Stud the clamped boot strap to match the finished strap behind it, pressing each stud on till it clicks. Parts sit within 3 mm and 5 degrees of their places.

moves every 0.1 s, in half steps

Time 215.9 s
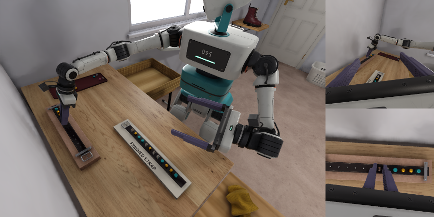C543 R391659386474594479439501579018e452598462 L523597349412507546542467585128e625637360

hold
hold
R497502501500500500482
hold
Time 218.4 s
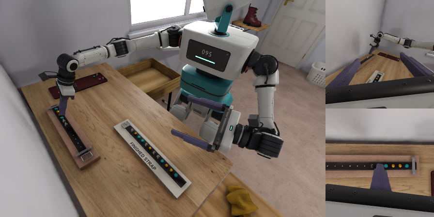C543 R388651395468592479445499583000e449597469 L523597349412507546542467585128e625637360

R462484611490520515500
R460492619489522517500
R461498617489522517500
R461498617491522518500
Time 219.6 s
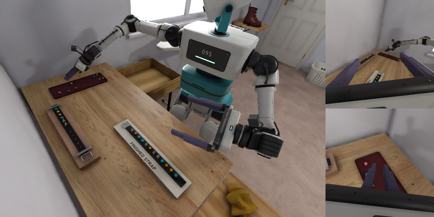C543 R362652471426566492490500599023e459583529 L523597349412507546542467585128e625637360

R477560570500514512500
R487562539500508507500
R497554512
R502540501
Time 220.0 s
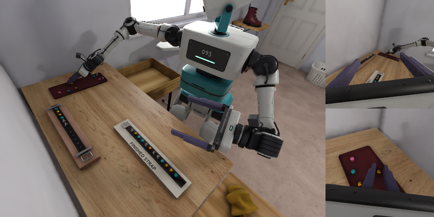C543 R359666480422562497496500600023e458586528 L523597349412507546542467585128e625637360

R500526500
R500514500
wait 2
R500500500500500500477
hold
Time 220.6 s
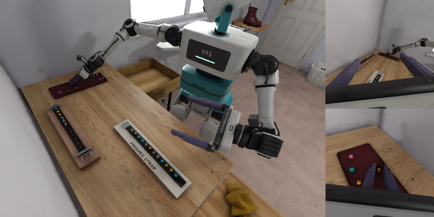C543 R359668480422562497496500600023e458588527 L523597349412507546542467585128e625637360

hold
hold
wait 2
R501498498
R500486500
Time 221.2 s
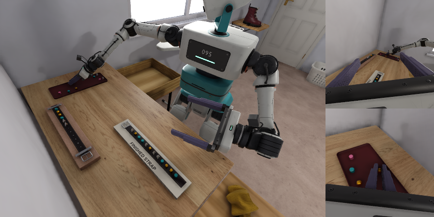C543 R359668480422562497496500600013e458588527 L523597349412507546542467585128e625637360

R501468498
R504444490500498500500
R510428473500496500500
R521432440500490500500
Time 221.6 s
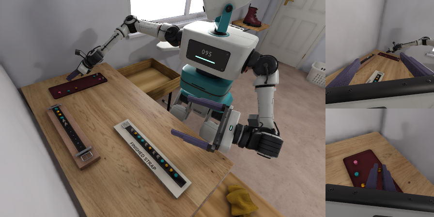C543 R360657478422562496494500600013e459583530 L523597349412507546542467585128e625637360

R532450409500482500500
R536470390500480500500
R539484387500480500500
R540492385500478500500
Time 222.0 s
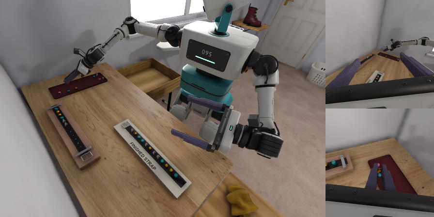C543 R367649458423562486482500598013e458586527 L523597349412507546542467585128e625637360

R541498384498478499500e480530461
R541500384498478499500
R541498384499478502500
R541502386500478500500
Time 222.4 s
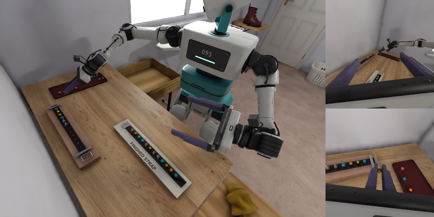C543 R377649429427562472464500593013e453593517 L523597349412507546542467585128e625637360

R541500386500478500500
R541500386500478500500
R540500385499478502500
R541504386497478501500
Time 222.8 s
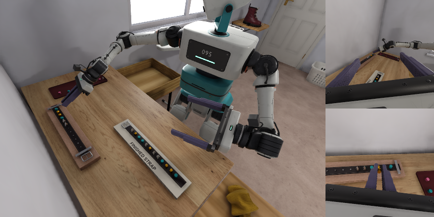C543 R387649404432562460449500586013e450601503 L523597349412507546542467585128e625637360

R542508389498478499500
R536516402500482500500
R530522419500486500500
R518526452499490502500
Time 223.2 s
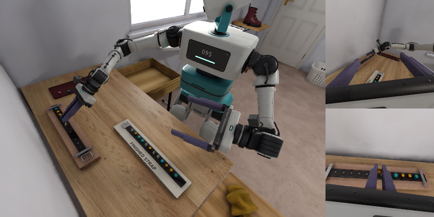C543 R395652382439562451438500578013e450607488 L523597349412507546542467585128e625637360

R506526483
R502518497
hold
R500500500501500498500
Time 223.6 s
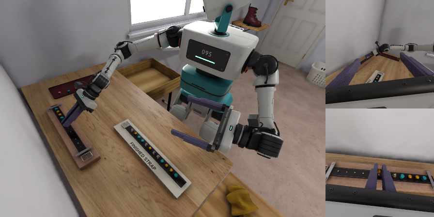C543 R396656380439562450436500577013e451608487 L523597349412507546542467585128e625637360

hold
hold
R501510503
R500518504
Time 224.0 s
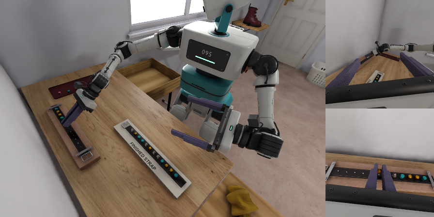C543 R396656380440562450436500577013e451609487 L523597349412507546542467585128e625637360

R500522504
R499520502
R500516500
R500512500
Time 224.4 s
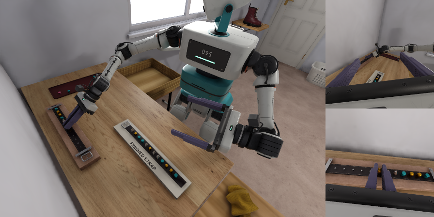C543 R396660380440562450436500577013e451610487 L523597349412507546542467585128e625637360

R500510500
R500510500
R500506500
hold
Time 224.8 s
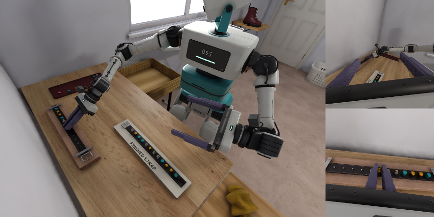C543 R396662380439562450436500577013e452611487 L523597349412507546542467585128e625637360

hold
R500500500500500500500
hold
hold
hold
R500502500500500500510
R500502500500500500505
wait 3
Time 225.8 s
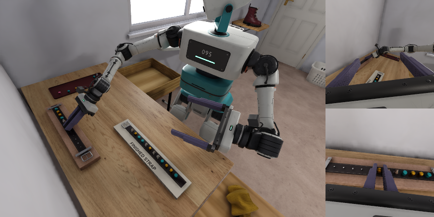C543 R396662380439562450436500577018e452611487 L523597349412507546542467585128e625637360

R498498499
R498496499
R500490500
R501484503
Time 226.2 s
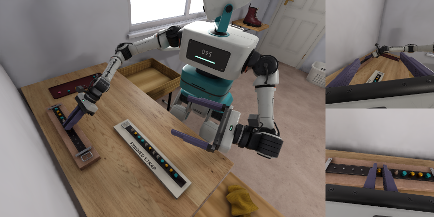C543 R396661380439562450436500577018e452610487 L523597349412507546542467585128e625637360

R501482503
R500486500
R500492500
R500498500
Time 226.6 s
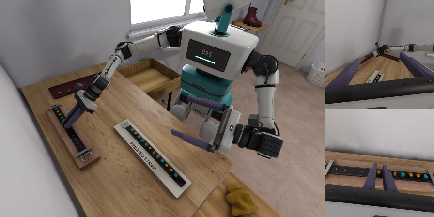C543 R396658380439562450436500577018e451609487 L523597349412507546542467585128e625637360

hold
R500500500501500498482
hold
R500500500500500500500
hold
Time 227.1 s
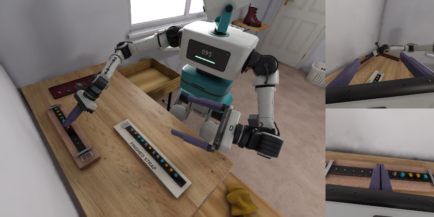C543 R396658380440562450436500577000e451609487 L523597349412507546542467585128e625637360

hold
hold
R500504500
R502512501501500498500
R502520504502500497500
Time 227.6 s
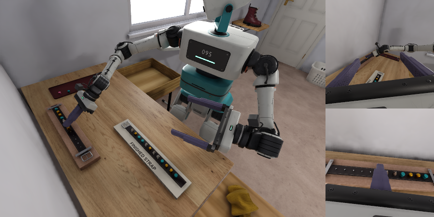C543 R396659380440562450436500577000e451609487 L523597349412507546542467585128e625637360

R501528506505502496500
R503538507
R505546508506500494500
R506550509507500493500
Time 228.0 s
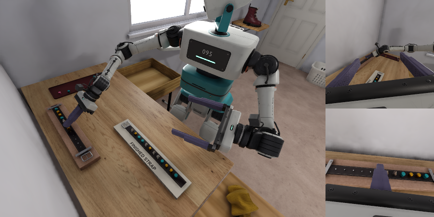C543 R396659380440562450436500577000e451610487 L524597349412507546542468585128e625637360

R504550509
hold
hold
hold
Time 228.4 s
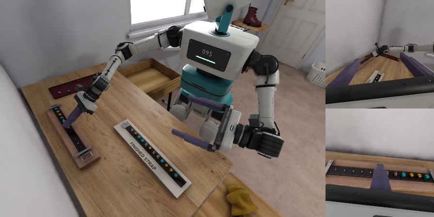C543 R395660380439561450436501577000e451610486 L523597349412507546542467585128e625637360

R510538511
R510526511506500494500
R509512508504500498500
R508494505503500499500
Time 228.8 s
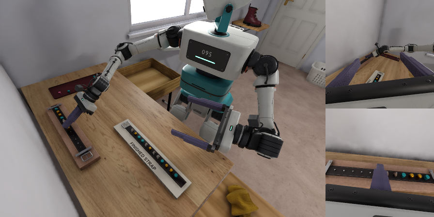C543 R395660380439561449436500577000e451610487 L523597349412507546542467585128e625638360

R507478504
R502464508
R502458537501506498500
R507460575501514498523
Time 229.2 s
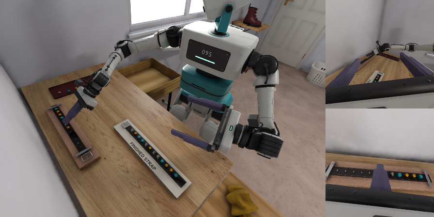C543 R396653384438562451438500578000e450607491 L523597349412507546542467585128e625637360

R509472605501520498500
R510484622501522498500
R510496630501524498500
R511500632501526498500
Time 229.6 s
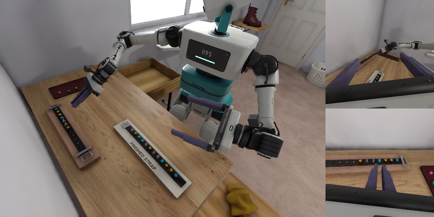C543 R398649409432563462451500587022e452599509 L523597349412507546542467585128e625637360

R511500632501524498500
R510500634500524500500
R510502634500526500500
R511504632501526498500
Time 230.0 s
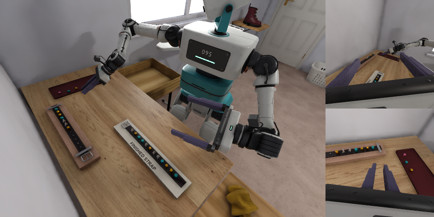C543 R400648439426563475468500595023e458585527 L523597349412507546542467585128e625637360

R511502632501524498500
R511502632501524498500
R512502631501524498500e550430544
R510504630501524498500
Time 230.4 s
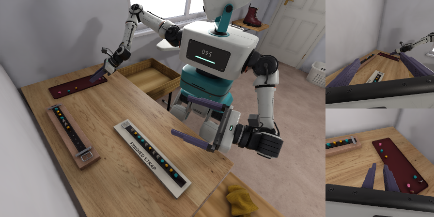C543 R403649468423563489486500599023e468568539 L523597349412507546542467585128e625637360

R510510630501526498500
R512520626501524498500
R510540611501520498500
R507558590501518498500
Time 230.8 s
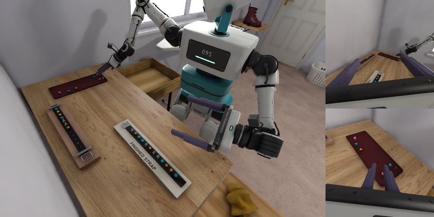C543 R405654495423564502503500600023e477558543 L523597349412507546542467585128e625637360

R503562552
R502556515
R502542501
R500530500
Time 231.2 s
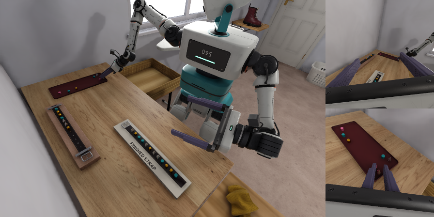C543 R406666502424564506508500600023e473563542 L523597349412507546542467585128e625637360

R500514500
hold
R501500498
hold
R500502500500500500477
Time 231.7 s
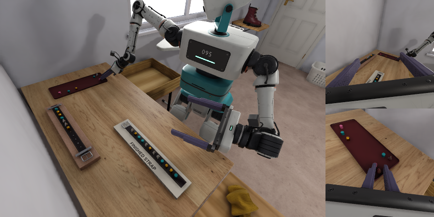C543 R406667502424564506508500600023e472564541 L523597349412507546542467585128e625637360

hold
hold
hold
R500496500
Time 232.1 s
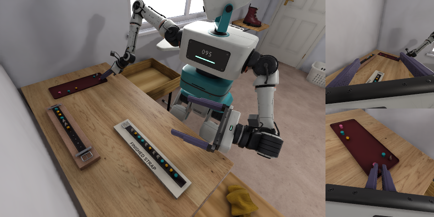C543 R406668502424564506508500600013e472564541 L523597349412507546542467585128e625637360

R500482500e512494508
R499466497e520482513
R498444485500498500500e524470511
R499428464500494500500e527466510
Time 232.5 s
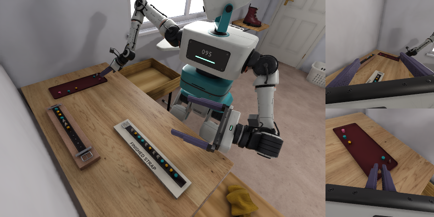C543 R405660501424565506507500600013e475561543 L523597349412507546542467585128e625637360

R497436427500486500500
R494454394500480500500
R492474379500478500500
R495488374500476500500
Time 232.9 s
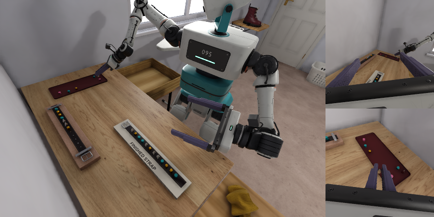C543 R405649480424565496494500600013e473562541 L523597349412507546542467585128e625637360

R495496374499476502500
R492498374499476502500
R493500373498476499500
R493500373497476501500
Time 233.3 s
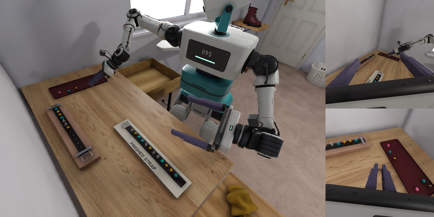C543 R403649451426565482476500597013e462578533 L523597349412507546542467585128e625637360

R494500375499478502500
R495498374499478502500
R495498374500476500500e470562429
R495500374500476500500
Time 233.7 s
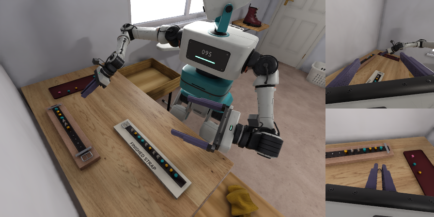C543 R402649423431565470460500591013e454594518 L523597349412507546542467585128e625637360

R495498374499476502500
R495500374499476502500
R494502375497476501500
R495508378498476499500
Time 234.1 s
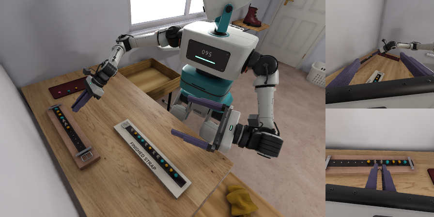C543 R401649395437565457444500583013e450604498 L523597349412507546542467585128e625637360

R496512391500478500500
R497518408499482502500
R498524444499490502500
R498528477
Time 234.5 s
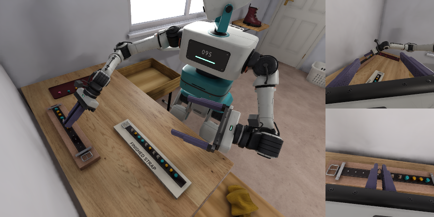C543 R401652375443565450434500575013e451608483 L523597349412507546542467585128e625637360

R498520496
hold
hold
hold
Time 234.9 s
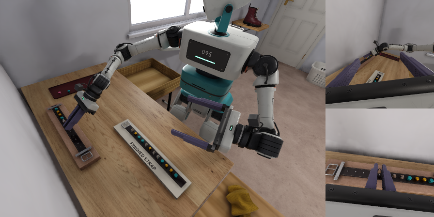C543 R401655374443565449433500575013e451609482 L523597349412507546542467585128e625638360

R500500500500498500500
hold
R501504503
R500512507
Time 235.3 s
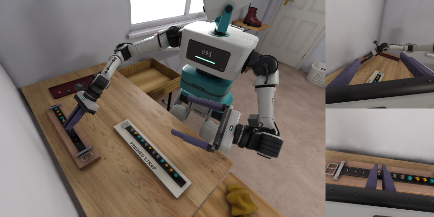C543 R401655374443565449433500574013e451609483 L523597349412507546542467585128e625638360

R500520507
R500522504
R499520502
R500514500
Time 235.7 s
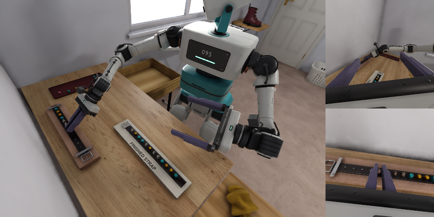C543 R401660375443565449433500574013e452611484 L523597349412507546542467585128e625638360

R501510498
R501510498
R500512500
hold
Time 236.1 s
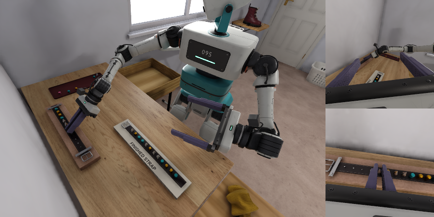C543 R400661375443564449433500574013e452612483 L523597349412507546542467585128e625638360

hold
hold
R502504501501500498510
R502504501501500498505
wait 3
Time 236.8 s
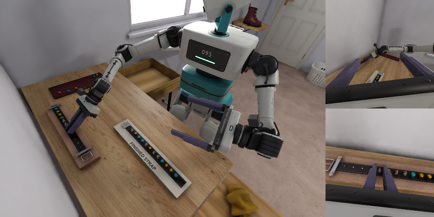C543 R401662375444565449433500574018e452612483 L523597349412507546542467585128e625638360

R498498499506500494500
R498496499511502486500
R500494500517502480500
R500494500521500478500
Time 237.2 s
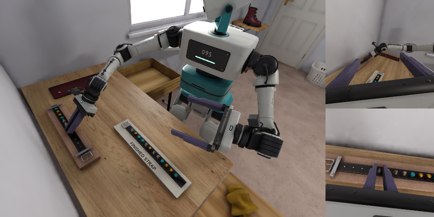C543 R401662375448572453433500575018e451609479 L523597349412507546542467585128e625638360

R500492500522498476500
R500492500523500475500
R500492500522500473500
R502492501521500475500
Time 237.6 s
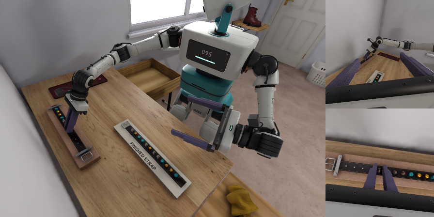C543 R400660375463587467433500574018e452603466 L523597349412507546542467585128e625638360

R502494501517500480500
R501494498513500487500
R500498500509500494500
hold
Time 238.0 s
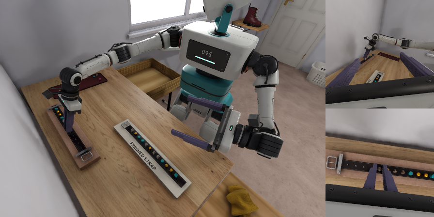C543 R401659375476595478433500574018e455598455 L523597349412507546542467585128e625638360

hold
R497500501499500502482
hold
hold
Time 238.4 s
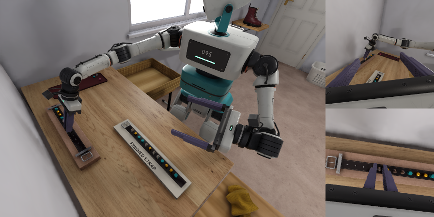C543 R401659375476594478433500574018e454598455 L523597349412507546542467585128e625638360

R500500500
hold
R501508503501502498500
R501516503502502497500
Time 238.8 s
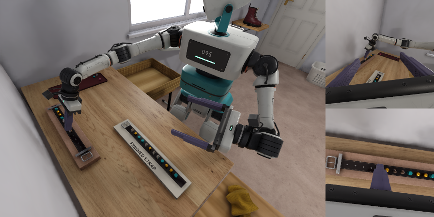C543 R401659375476595478433500574000e455598455 L523597349412507546542467585128e625638360

R502524504502500497500
R503534507505500496500
R502540508
R504546509506500494500
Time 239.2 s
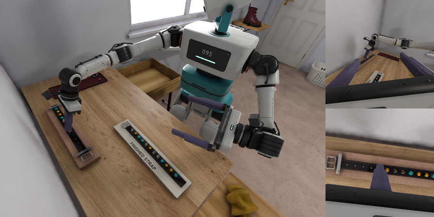C543 R401659375476595479433500574000e455598453 L524597349412507546542468585128e625637360

hold
hold
R504540509504500498500
R503530507503500499500
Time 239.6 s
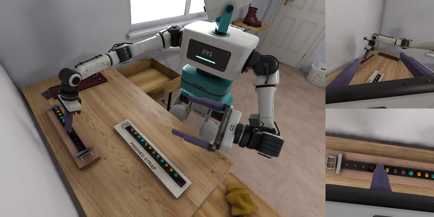C543 R401659375477595478433501574000e455598454 L524597349412507546542468585128e625638360

R501516503503500499500
R500502500502500501500
R500484500
R498468506499500502500
